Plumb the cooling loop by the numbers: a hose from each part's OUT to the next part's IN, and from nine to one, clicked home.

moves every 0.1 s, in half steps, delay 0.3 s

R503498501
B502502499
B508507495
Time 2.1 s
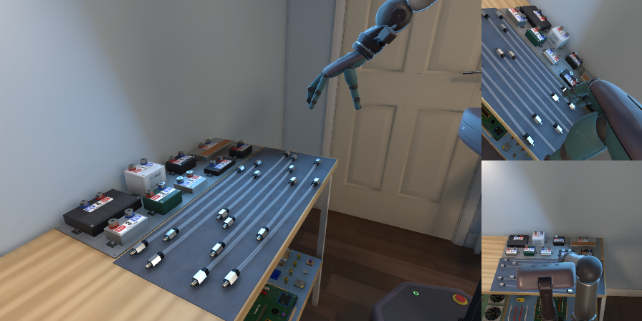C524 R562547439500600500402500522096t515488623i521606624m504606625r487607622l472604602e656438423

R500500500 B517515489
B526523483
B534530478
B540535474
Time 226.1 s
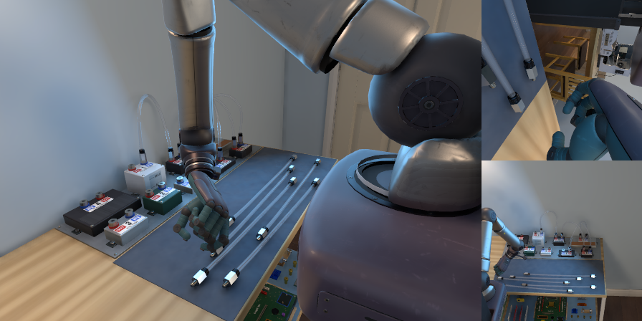C524 R476591355452564440584512447016t517525607i517569607m507544574r490540566l479539560e486473363

R502564493487496466500
R500568494487496466500
R502566496489496471500
R503564497493498481500
R501556499
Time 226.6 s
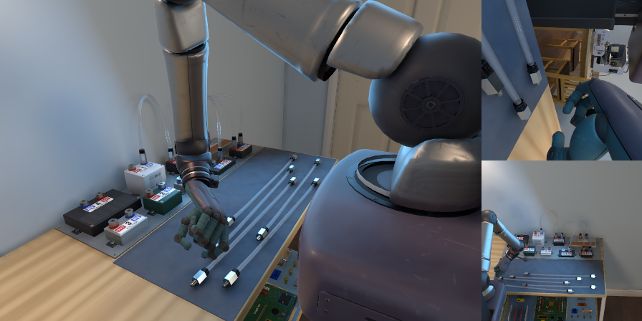C524 R476598354460566436585500447016t517525607i517569607m507544574r490540566l479539560e481481364

R501544499
R501526499
R503512500
hold
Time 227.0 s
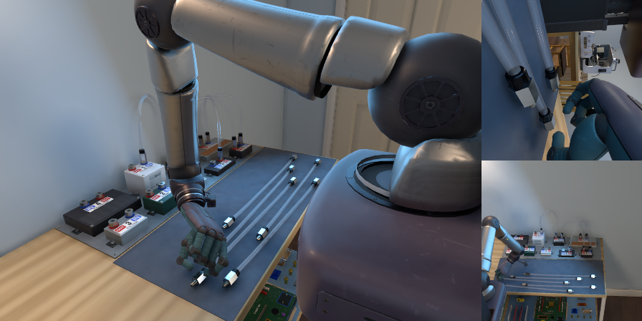C524 R477609353471568432585486449016t517525607i517569607m507544574r490540566l479539560e477495366

hold
hold
R501502501497500503500t500505500i500495500
R500504503493500504500
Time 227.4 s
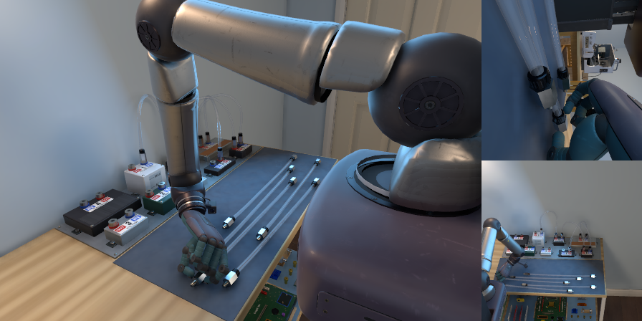C524 R477612353471568433585486449016t517525607i517569607m507544574r490540566l479539560e476498366

Ri500495500
Ri500495500
R501500501i501495500
Rt501502500i500501500
Rt501507496i501492495m500500499r500500499l500500499
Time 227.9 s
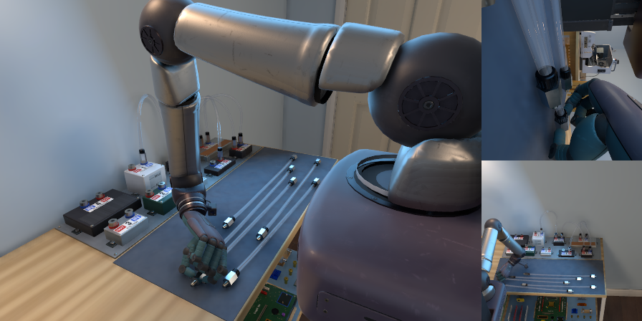C524 R477613354470565431585486450009t517530607i518564608m507544574r490540566l479539560e477500368

Rt503517491i504482489m500500497r500500497l501500497
Rt504524485i506476483
R503498500t503519489i505479487m500500497r500500497l501501497
R503490500t502517492i504482490m500500497r500500497l501501497
R503478500t501512494i503486493m500500497
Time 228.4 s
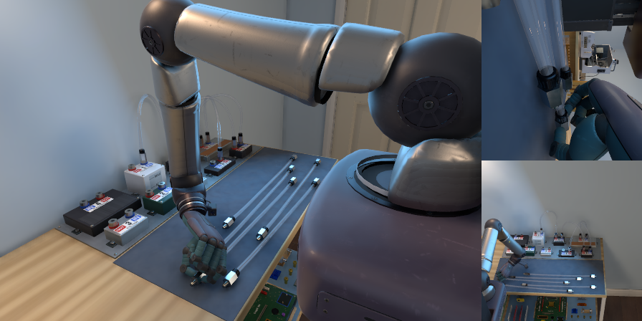C524 R477613354470565430585486449006t517532606i518562607m507544573r490540565l479539559e477500368

R503462500t500511495i502488494m500500497r500500497l500500498
R501454499i502488493m500500497l500500498
R501462499m500500497r500501497l500500498
Rt501511494m500500497l500501498
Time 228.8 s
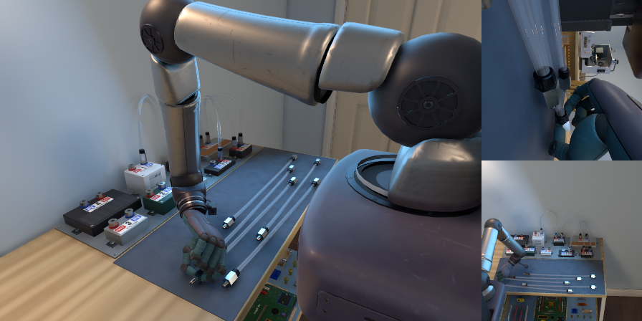C524 R477612354470565431585486449005t518532606i518561608m507544569r490540561l479540555e477499368

hold
Rm500501498r499501499l500501499
hold
R499494501
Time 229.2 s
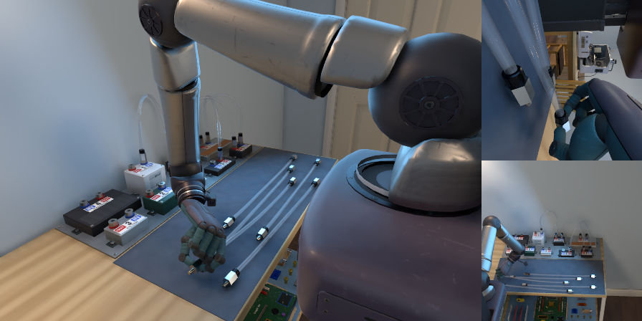C524 R477605354469565431585486449005t518532606i518561608m507544565r490541558l479540552e478493367

R483472508503494503500m500500499r500501499l500501499
R461446514505486506500
R439432522511474512500
R423432526517466515500
R416440530519462518500
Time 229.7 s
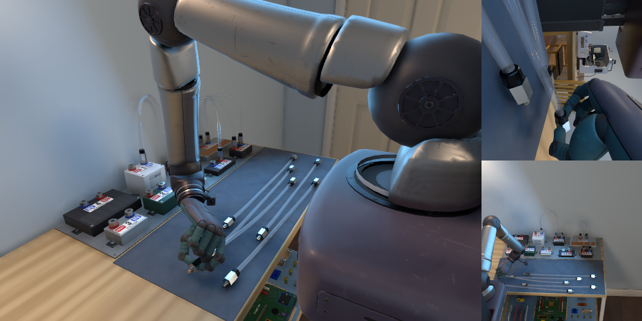C524 R476604354470565430585486450006t518532606i518561608m507545563r490542557l478541551e478492366

R413446533522462520500t501513493i503485491r500501500
R414450534525462521500t501516491i504483489
R416454536526464522500t502518489i504481487
R416456536529466522500t502520488i502479485
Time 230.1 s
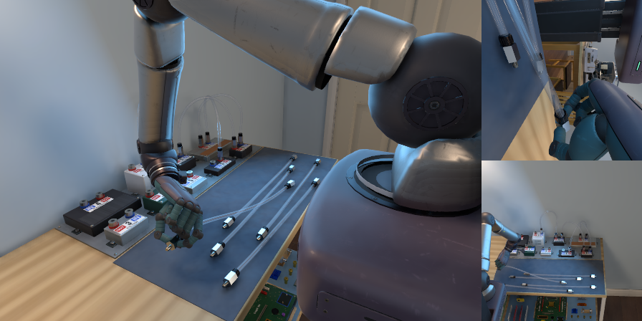C524 R464593359477569431594497465006t518532606i518561608m507545563r490542556l478542551e477484359

R417458537530470523500t503523486i506477483
R418460539532472525500t503524485i506476482
R420462540535476525500t502523486i505477483
R422464540536478524500t501519489i504480486m500501499r500501499l500500499
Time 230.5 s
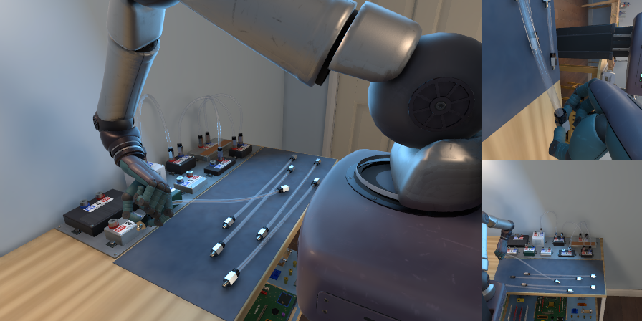C524 R449586365482576438598512487006t518532606i518561608m507545563r490543556l478542551e476480352

R424466542539480524500t501514492i504484490m500501498r500501498l500501499
R425466543540482522500t500510494i502487492
R428468546542486524500m499500500r499500500
R431470549543488522500t500513493i503485490m500500501l500499501
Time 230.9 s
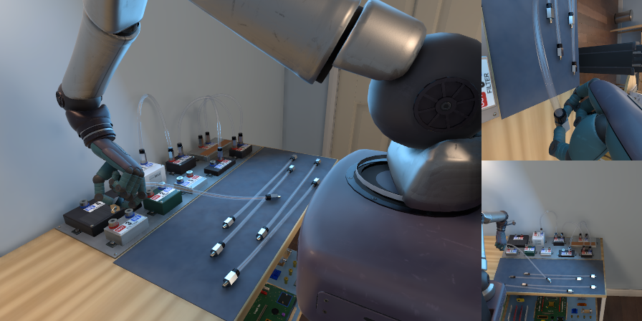C524 R435580372480585451596527506006t518532606i518561608m507545563r490543556l478542550e476477346

R434472549543490520500t501515491i504483488
R438474553546492517500t501518490i503480486
R442478555548494515500t503520489i500479485
R446480559548496515500t504522487i504476482l501500500
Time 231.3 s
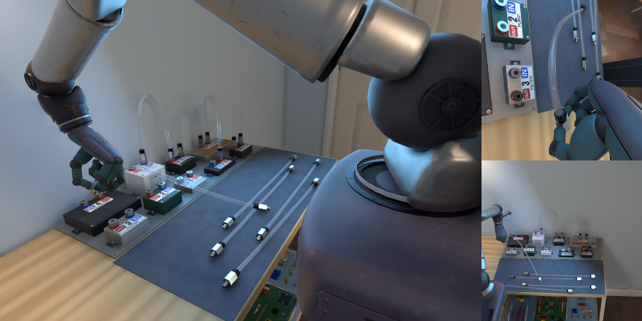C524 R422575380472591469591536522006t518532606i519561608m506545562r490544555l478543550e475476340

R452482562548498513500t504524485i505476481
R463486568549498511500
R472490573549500508500
R489492576549500506500
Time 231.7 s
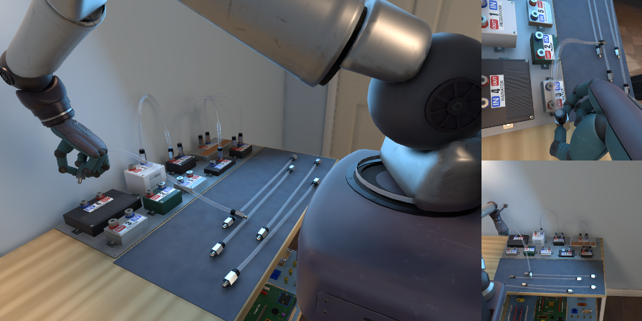C524 R411571391464593493586536536006t517532607i518561608m507546562r489544555l477542550e473478335

R503496579549502506500
R518502580549502503500
R526504580550504500500
R532508577550504497500
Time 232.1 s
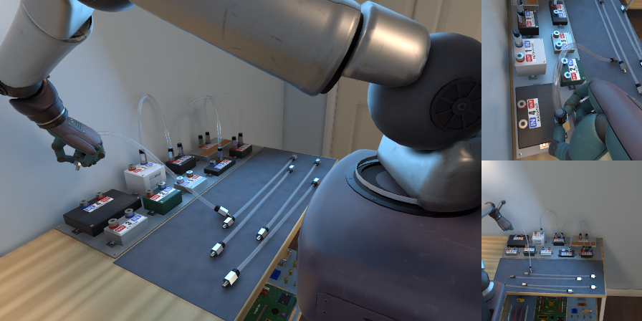C524 R405569404459589519584529546006t518532607i518561608m507546562r489544555l478542550e470484330

R537512577550504497500
R543518580545504496500
R548524589538504497500
R550538596526504498500
